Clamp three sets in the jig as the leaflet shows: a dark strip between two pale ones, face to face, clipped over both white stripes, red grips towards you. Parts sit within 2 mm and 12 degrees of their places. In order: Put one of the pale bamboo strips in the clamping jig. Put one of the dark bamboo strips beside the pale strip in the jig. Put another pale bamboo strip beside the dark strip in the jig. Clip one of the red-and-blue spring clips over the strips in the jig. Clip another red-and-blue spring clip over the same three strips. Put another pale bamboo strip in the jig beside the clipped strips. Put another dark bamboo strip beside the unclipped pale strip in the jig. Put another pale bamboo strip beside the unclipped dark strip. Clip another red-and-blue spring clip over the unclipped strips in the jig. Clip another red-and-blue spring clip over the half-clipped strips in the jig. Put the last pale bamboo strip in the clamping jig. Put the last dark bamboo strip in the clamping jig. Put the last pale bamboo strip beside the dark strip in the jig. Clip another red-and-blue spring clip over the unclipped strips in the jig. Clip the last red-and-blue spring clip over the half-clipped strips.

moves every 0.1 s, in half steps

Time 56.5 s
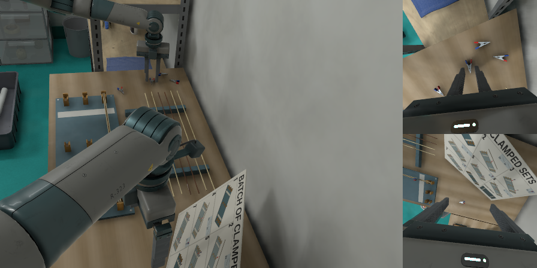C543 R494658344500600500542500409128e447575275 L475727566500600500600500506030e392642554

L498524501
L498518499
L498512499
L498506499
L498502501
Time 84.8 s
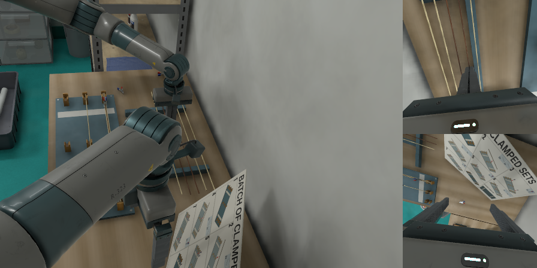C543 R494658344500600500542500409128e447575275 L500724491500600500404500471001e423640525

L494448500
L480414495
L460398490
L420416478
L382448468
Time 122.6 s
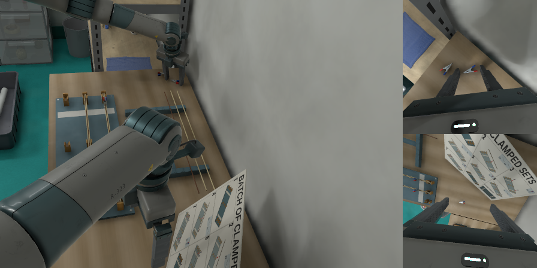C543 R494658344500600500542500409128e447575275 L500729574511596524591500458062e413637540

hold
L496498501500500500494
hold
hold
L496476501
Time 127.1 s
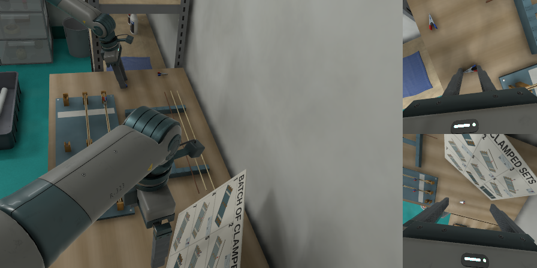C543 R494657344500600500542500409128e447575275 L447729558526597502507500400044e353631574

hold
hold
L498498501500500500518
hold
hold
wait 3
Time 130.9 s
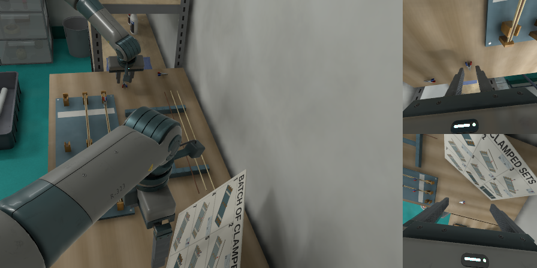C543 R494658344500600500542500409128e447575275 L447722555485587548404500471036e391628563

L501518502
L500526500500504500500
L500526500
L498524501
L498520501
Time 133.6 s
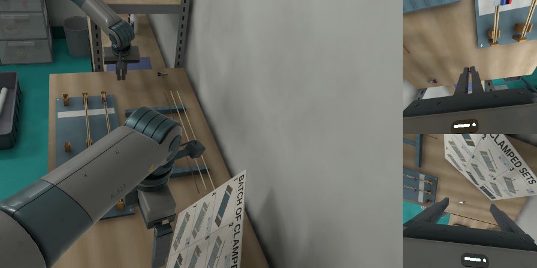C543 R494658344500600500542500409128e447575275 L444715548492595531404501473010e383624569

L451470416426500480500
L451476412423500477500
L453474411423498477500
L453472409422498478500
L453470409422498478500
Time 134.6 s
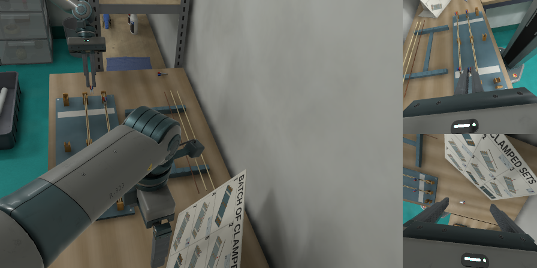C543 R494657344500600500542500409128e447575275 L424703512520569430404500472009e337620578

L467502445441498483500
L478530464461498488500e486550479
L489538480480498493500e502540485
L494530491
hold
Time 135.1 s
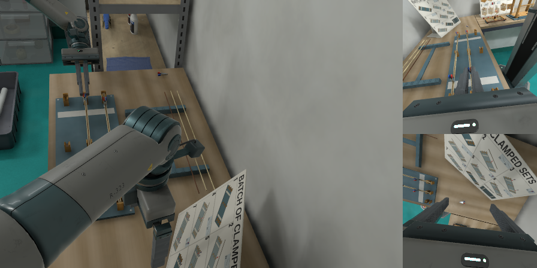C543 R494657344500600500542500409128e447575275 L421707505525550417404500471009e332629574

hold
hold
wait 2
L500506500
L500514500
L499520498
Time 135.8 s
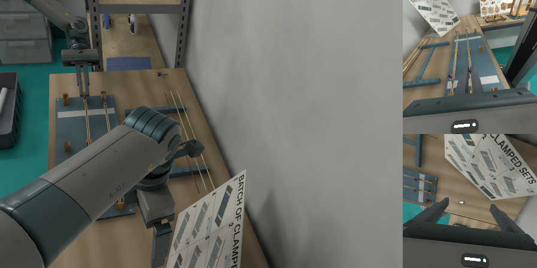C543 R494657344500600500542500409128e447575275 L421708505525550417404500471009e333630574

L498522501
L498518499
L498516501
hold
L498506501
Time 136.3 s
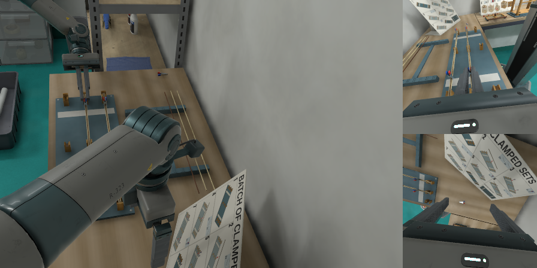C543 R494657344500600500542500409128e447575275 L421713505525550417404500471009e334632573

hold
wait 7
L498498499
hold
hold
hold
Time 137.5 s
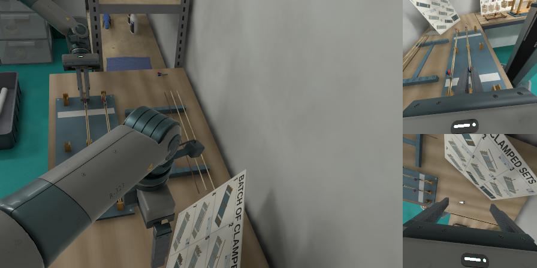C543 R494657344500600500542500409128e447575275 L421713505525550417404500471009e334632573

hold
L499498498
hold
hold
L498498499
hold
hold
L498500501
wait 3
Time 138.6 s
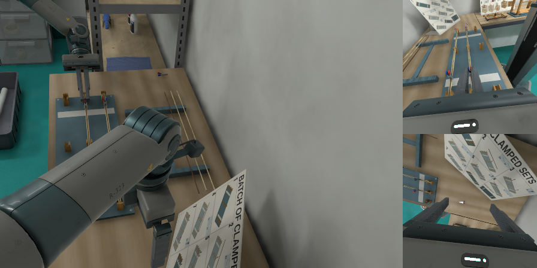C543 R494657344500600500542500409128e447575275 L421713505525550417404500471009e334632573

L498498501500500500531
hold
hold
hold
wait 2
L498474499
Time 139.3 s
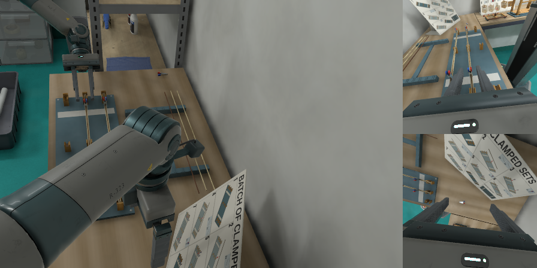C543 R494657344500600500542500409128e447575275 L421713505525550417404500471040e334632573

L502448499502500499500
L528424497511500501500
L560422492520500505500
L602448487532500510500
L635484485541500514475
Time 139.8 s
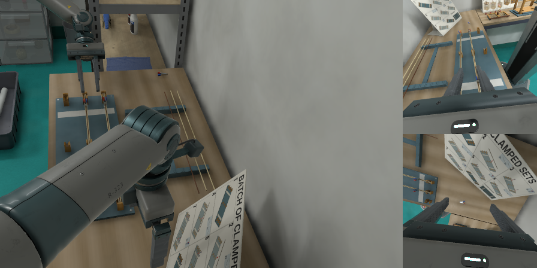C543 R494657344500600500542500409128e447575275 L429701504523558422404500471040e339626576

L655512483547500514500e675500490
L662522486552500515500
L662522486552500515500
L660522488554498515500
L658522487554498515500
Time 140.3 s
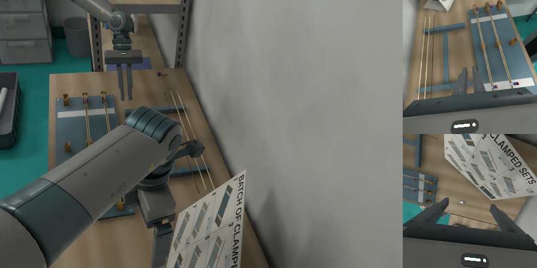C543 R494658344500600500542500409128e447575275 L463705501515583447404499472015e378625570

L658520489554498515500
L658520489554500515500
L658518489552500515500
L646520488549500514500
L634522489547498512500
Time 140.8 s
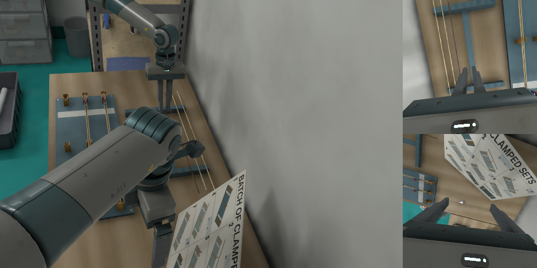C543 R495658344500600500542500409128e447575275 L497710498505598481404499472015e418621545

L606532492537498509500
L571550495526500505500
L537554498515500502500
L512546499
L501526502504500499500
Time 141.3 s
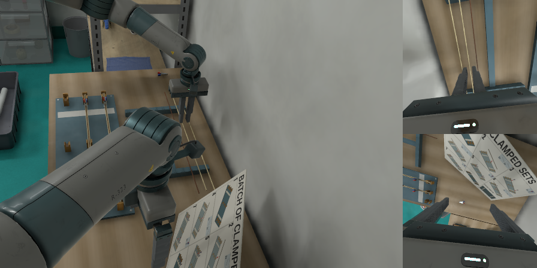C543 R494658344500600500542500409128e447575275 L513718496500600499404500471015e435622520

L494514502
hold
hold
hold
hold
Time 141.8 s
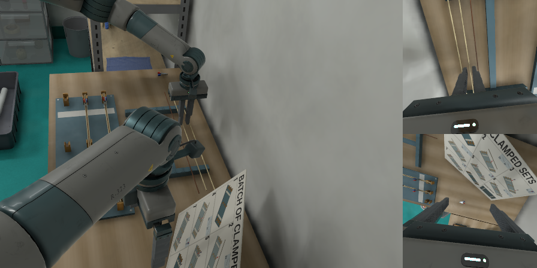C543 R494658344500600500542500409128e447575275 L512720497500600500404500471015e435623519

hold
hold
L496496501
hold
L497496503
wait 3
L496506501
L496516499
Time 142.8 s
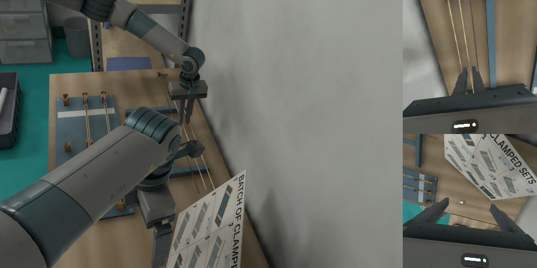C543 R494658344500600500542500409128e447575275 L512720497500600500404500471015e435623519

L496522499
L496518501
L496510501
L496506501
hold
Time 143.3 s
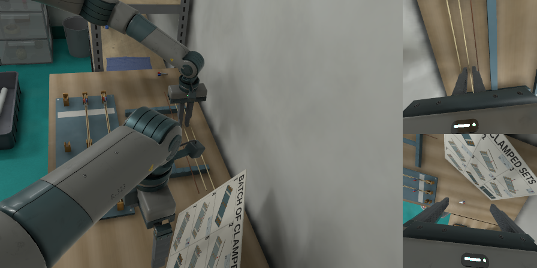C543 R494658344500600500542500409128e447575275 L512724497500600500404500471015e435625517

hold
hold
L498496499500500500485
hold
hold
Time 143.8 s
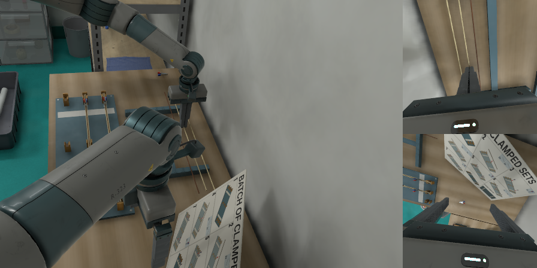C543 R494658344500600500542500409128e447575275 L512724497500600500404500471001e435626517

L496498501
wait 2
L496474501
L494446500
L478410496
L456396489
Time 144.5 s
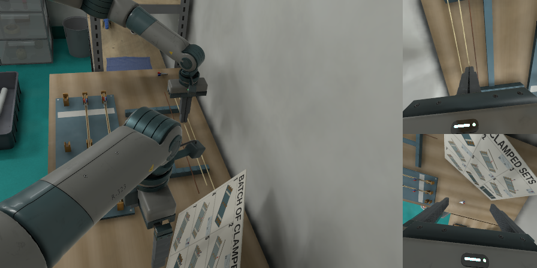C543 R495658344500600500542500409128e447575275 L511715496500600500404500471001e434622521

L417416477
L383448465
L356478456
L344492453e444496575
L338498450
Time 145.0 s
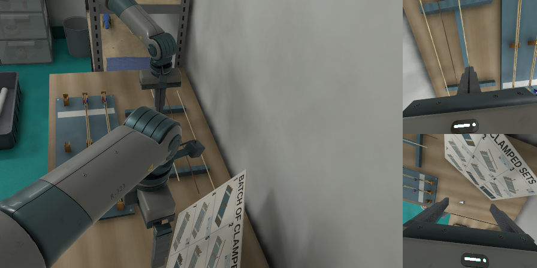C543 R494657344500600500542500409128e447575275 L486706489501600501404501471001e424616541

L338500450
L336500451
L338500450
L338500450
L337502448
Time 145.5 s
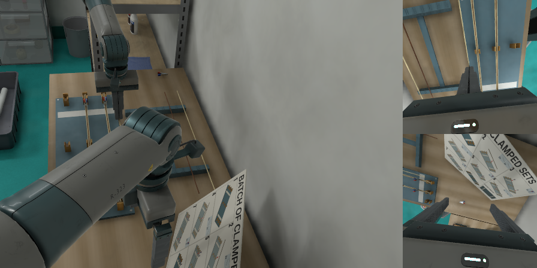C543 R494657344500600500542500409128e447575275 L452706478501600500404501471001e414618551

L337502448e470534512
L340502450e476538504
L342510451e478548496
L353522454e476562488
L387544466e475564484
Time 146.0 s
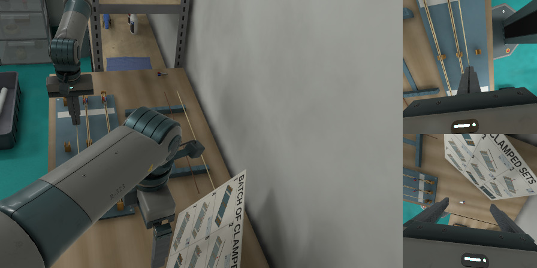C543 R494657344500600500542500409128e447575275 L420708468501600500404501471001e408628551

L430560479
L467556492
L487538497
hold
hold
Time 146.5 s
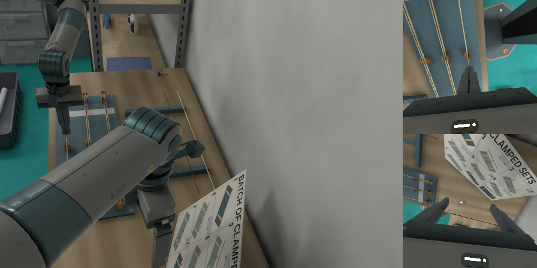C543 R494658344500600500542500409128e447575275 L414717466500600500404500471001e404636549

L498500501
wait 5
L500500500
hold
hold
L498498501
hold
hold
L498504501
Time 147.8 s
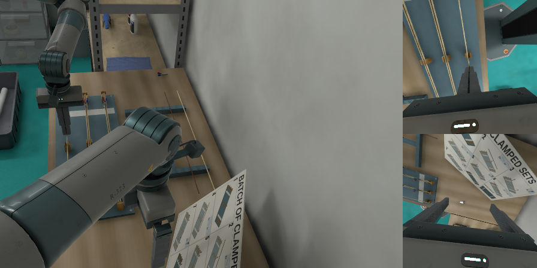C543 R494658344500600500542500409128e447575275 L414717466500600500404500471001e404636549

L498512501
L496516501
L498516501
L501512502
L503506503
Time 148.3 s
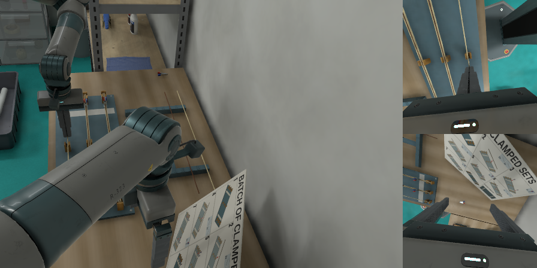C543 R494657344500600500542500409128e447575275 L415720466500600500404500471001e404638549

L502502501
hold
hold
L502500501499500498514
hold
hold
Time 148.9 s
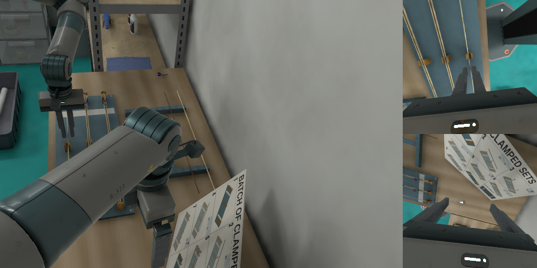C543 R494658344500600500542500409128e447575275 L415721466500600500404500471015e403638549

L496498501
hold
hold
hold
L505480503
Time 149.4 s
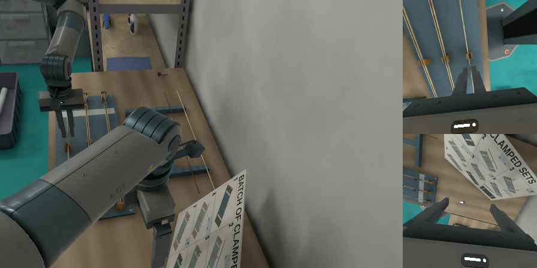C543 R494657344500600500542500409128e447575275 L415721466500600500404500471015e403638549

L519464507
L554462517
L590476528e531450506
L619490536e534448503
L636496542e535450499
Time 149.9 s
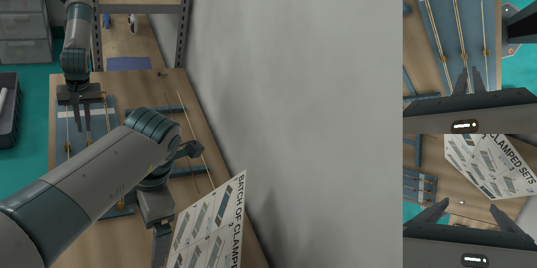C543 R494658344500600500542500409128e447575275 L431716471500600500404500471015e408630550

L640498545
L642500545
L640500543
L642500543
L640500545
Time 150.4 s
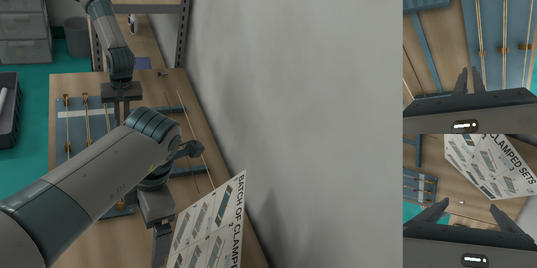C543 R494657344500600500542500409128e447575275 L461716480499600500404499471015e415623548

L642500545
L642498545
L640500543
L640500543
L634502543
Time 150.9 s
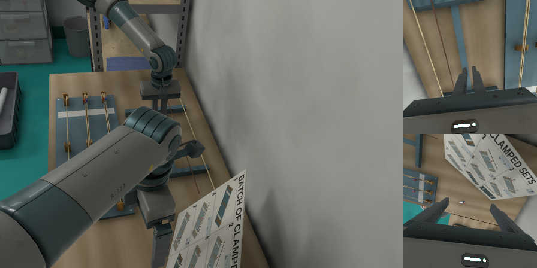C543 R494658344500600500542500409128e447575275 L492717489499600499404499471015e425621537

L613506536
L584514527
L548516516
L521514509
hold
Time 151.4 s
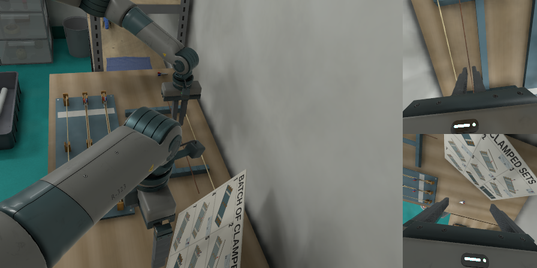C543 R494658344500600500542500409128e447575275 L507719493500600499404499471015e432622525

hold
hold
hold
L496510499
L496518499
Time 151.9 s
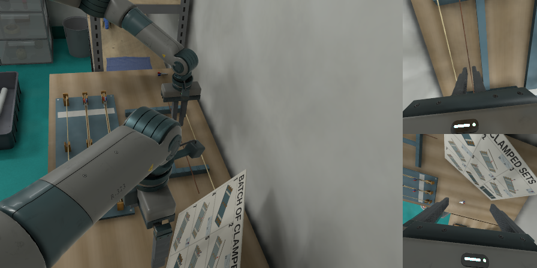C543 R494658344500600500542500409128e447575275 L506720493500600500404500471015e432623524

L496522499
L496518501
hold
L498504501
L498500501
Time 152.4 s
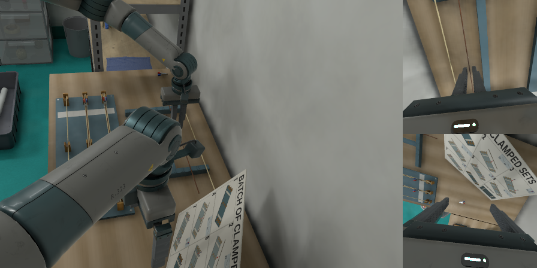C543 R494658344500600500542500409128e447575275 L506724493500600500404500471015e432625523

hold
hold
L496498501500500500485
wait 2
L498498501
hold
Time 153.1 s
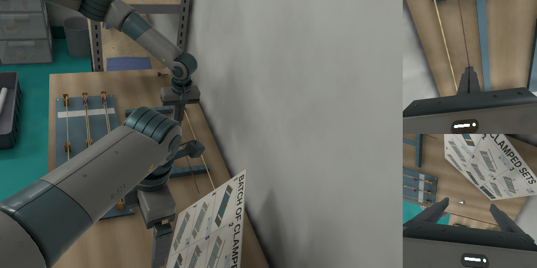C543 R494658344500600500542500409128e447575275 L506724493500600500404500471001e432625523

hold
hold
L496474501
L494448500
L482414496
L463400491
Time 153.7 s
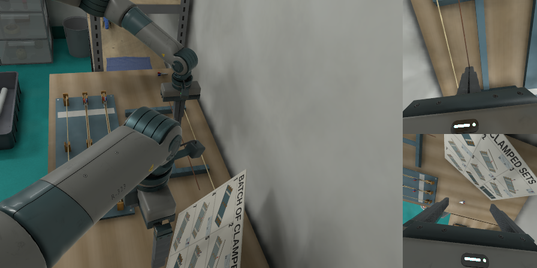C543 R495658344500600500542500409128e447575275 L506717493500600500404500471001e432621526

L422416479
L384446469
L357476460
L348492458e451498563
L345498455e456502551
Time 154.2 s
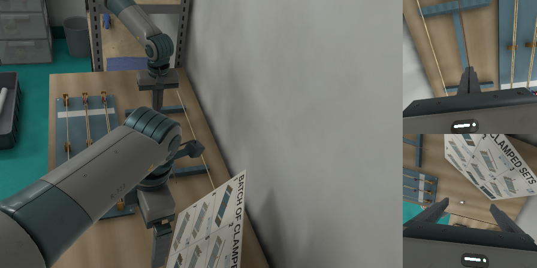C543 R494657344500600500542500409128e447575275 L484706487501600500404501471001e423615542

L345502455
L345502455
L344502457
L343500455
L343500455
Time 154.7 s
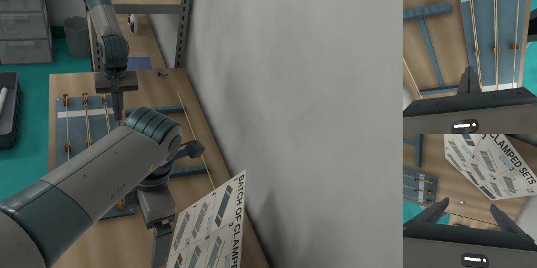C543 R494658344500600500542500409128e447575275 L452706477501600500404501471001e414618551

L345500455
L347502456e479538499
L352514457
L363528460
L399548471
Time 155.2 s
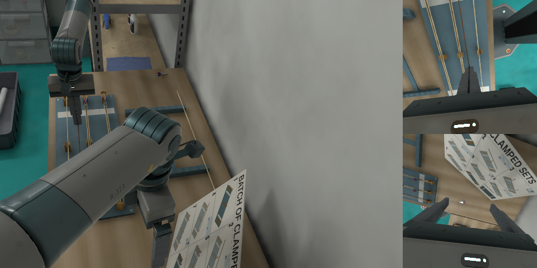C543 R494658344500600500542500409128e447575275 L421708468501600500404501471001e408628551

L440560483
L474552495
L489534499
L496514501
hold
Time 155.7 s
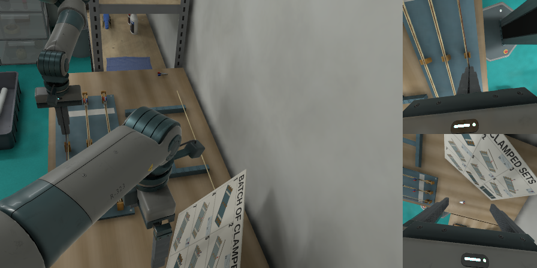C543 R494658344500600500542500409128e447575275 L414717466500600500404500471001e405636549

hold
hold
L498506501
L498512501
L498516501
L498514501
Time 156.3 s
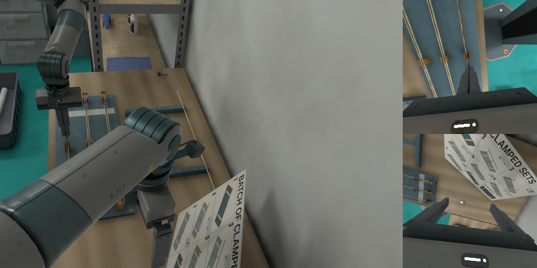C543 R494658344500600500542500409128e447575275 L414719466500600500404500471001e404637549

L502510501
L505506503
hold
L502502501
hold
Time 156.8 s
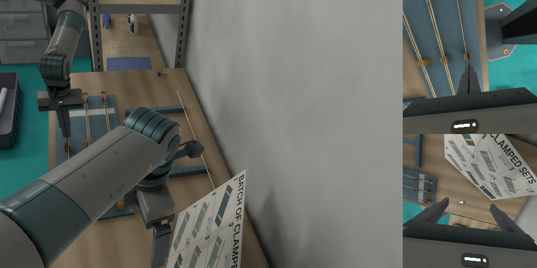C543 R494657344500600500542500409128e447575275 L414720466500600500404499471001e404637549

hold
L498500501
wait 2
L498500501500500500500
L498498501
hold
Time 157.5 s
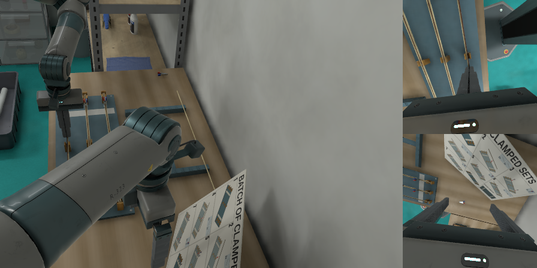C543 R494658344500600500542500409128e447575275 L414720466499600500404499471001e404637549

hold
hold
L498500501499500498514
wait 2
L498500501500500500500
hold
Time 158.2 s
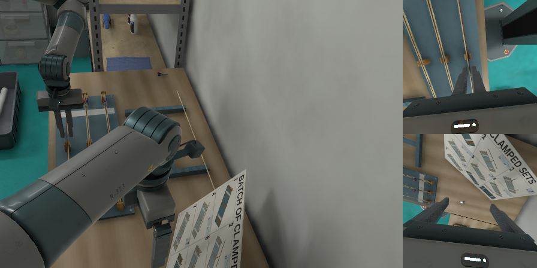C543 R494657344500600500542500409128e447575275 L414720466500600500404500471015e404637549

L496498501
hold
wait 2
L510480506
L530464511
L570464523
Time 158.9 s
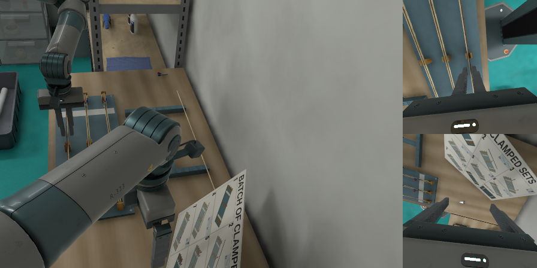C543 R494657344500600500542500409128e447575275 L416718467500600500404500471015e405635550

L606478534
L638492544
L654498548e536450496
L659500551e541454489
L661498552e544460480
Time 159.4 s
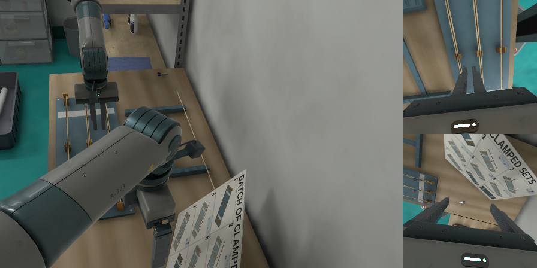C543 R494658344500600500542500409128e447575275 L443716475499600500404499471015e411625550

L661500552
L661498552
L660500550
L661500552
L660500550
